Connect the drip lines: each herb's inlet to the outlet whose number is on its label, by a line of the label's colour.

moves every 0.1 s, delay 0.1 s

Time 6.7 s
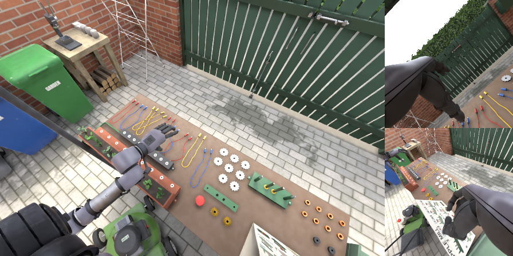C559 R641630193434570474500535594005t515532608i522561610m505543574r489540566l473538560e605590142 L470660332530583546440554441096t515512623i526395624m505394625r484394622l460398603e390640233 E535559

hold
hold
B501501502
B501501504
B502502507
B503503510
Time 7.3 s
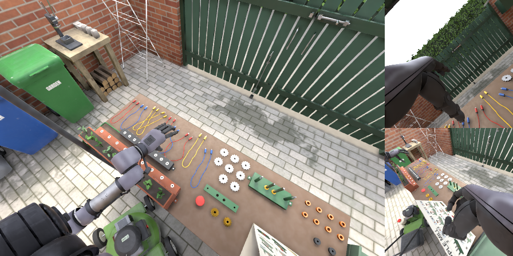C559 R641630193434570474500534594005t515532608i522561610m505543574r489540566l473538560e605590142 L470660332530583546440554441096t515512623i526395624m505394625r484394622l460398603e390640233 E535559

B504504513
B504505514
B505505515
B505506516
B505506517
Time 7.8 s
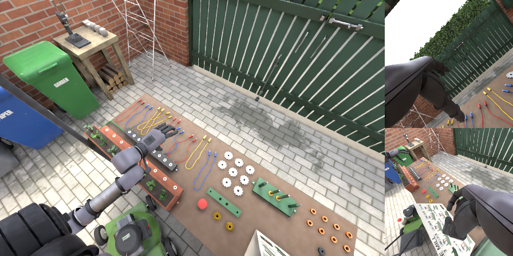C559 R641630193434570474500534594005t515532608i522561610m505543574r489540566l473538560e605590142 L470660332530583546440554441096t515512623i526395624m505394625r484394622l460398603e390640233 E535559

B505506517
B505505517
B505505516
B505505515
B504505513
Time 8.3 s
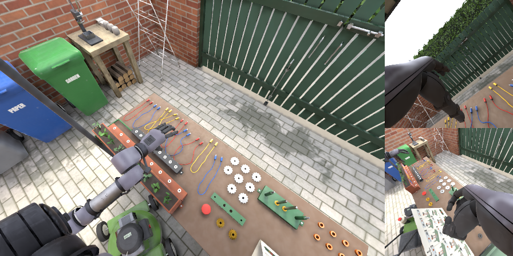C559 R641630193434570474500534594005t515532608i522561610m505543574r489540566l473538560e605590142 L470660332530583546440554441096t515512623i526395624m505394625r484394622l460398603e390640233 E535559

B503503510
B503502508
B502502506
hold
hold
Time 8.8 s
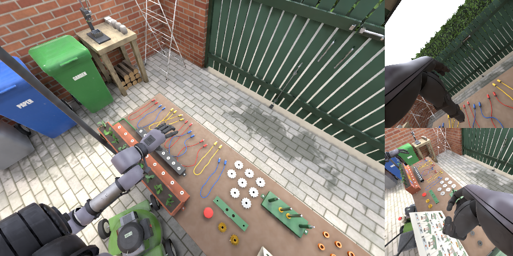C559 R641630193434570474500534594005t515532608i522561610m505543574r489540566l473538560e605590142 L470660332531583546440554441096t515512623i526395624m505394625r484394622l460398603e390640233 E535559

hold
hold
hold
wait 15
B500500501
B499502506
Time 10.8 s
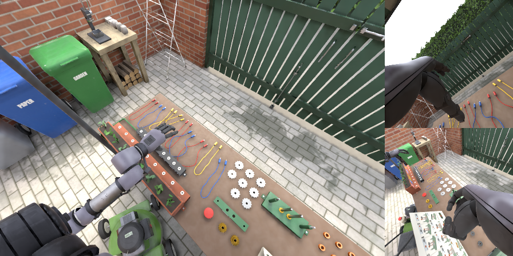C559 R641630193434570474500534594005t515532608i522561610m505543574r489540566l473538560e605590142 L470660332530583546440554441096t515512623i526395624m505394625r484394622l460398603e390640233 E535559

B498504515
B496507526
B494511537
B492514547
B491516555
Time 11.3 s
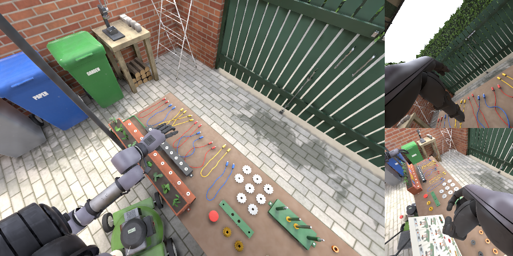C559 R641630193434570474500534594005t515532608i522561610m505543574r489540566l473538560e605590140 L470660332530583546440554441096t515512623i526395624m505394625r484394622l460398603e392640235 E535559

B490517562
B489519569
B487520575
B487521577
B486522580
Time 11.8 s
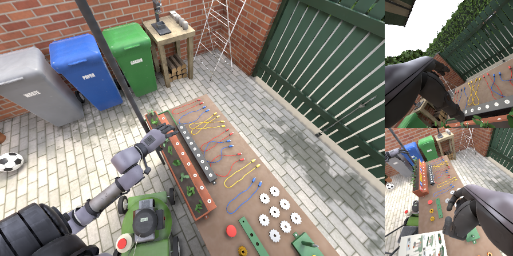C559 R641630193433570474500534594005t515532608i522561610m505543574r489540566l473538560e605590138 L470660332531583546440554441096t515512623i526395624m505394625r484394622l460398603e392640236 E535559

B486522581
B486523583
B487522581
B487522578
B488520573
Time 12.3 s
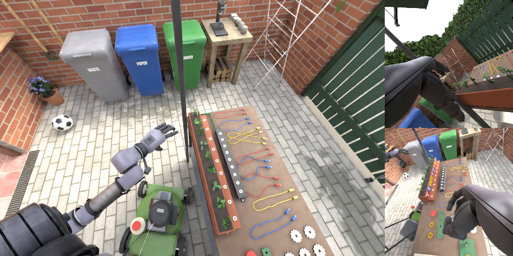C559 R641630193433570474500534594005t515532608i522561610m505543574r489540566l473538560e605590138 L470660332531583546440554441096t515512623i526395624m505394625r484394622l460398603e392640236 E535559

B489519568
B490516560
B491515552
B493512543
B495510534
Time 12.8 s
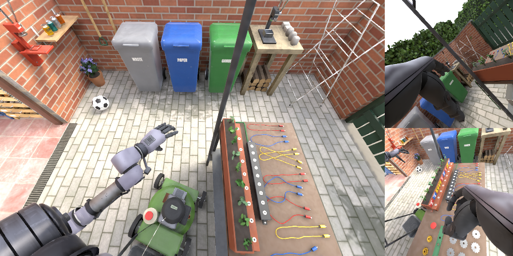C559 R641630193434570474500534594005t515532608i522561610m505543574r489540566l473538560e605590140 L470660332531583546440554441096t515512623i526395624m505394625r484394622l460398603e391640235 E535559

B496507525
B498503513
B502500506
B511498509
B523496520
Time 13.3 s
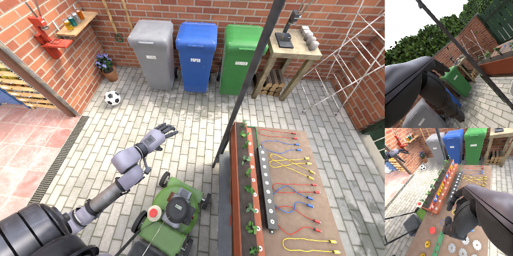C559 R641630193434570474500534594005t515532608i522561610m505543574r489540566l473538560e605590142 L470661332531583546440554441096t515512623i526395624m505394625r484394622l460398603e390640234 E535559

B535495533
B546493543
B555492551
B561491556
B565491560
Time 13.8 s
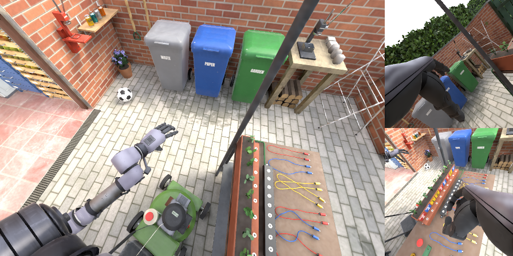C559 R641630193433570474500534594005t515532608i522561610m505543574r489540566l473538560e605590142 L470660332531583546440554441096t515512623i526395624m505394625r484394622l460398603e390640234 E535559

B566491560
B563492558
B559492555
B553493549
B543494540
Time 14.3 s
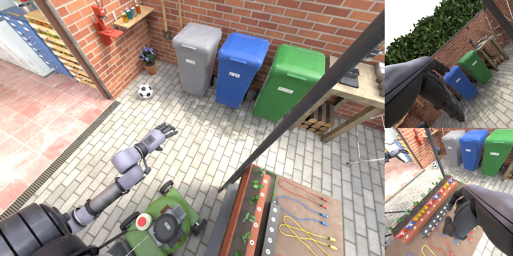C559 R641630193434570474500534594005t515532608i522561610m505543574r489540566l473538560e602590138 L470660332531583546440554441096t515512623i526395624m505394625r484394622l460398603e388640233 E535559

B531495529
B519497518
hold
hold
hold
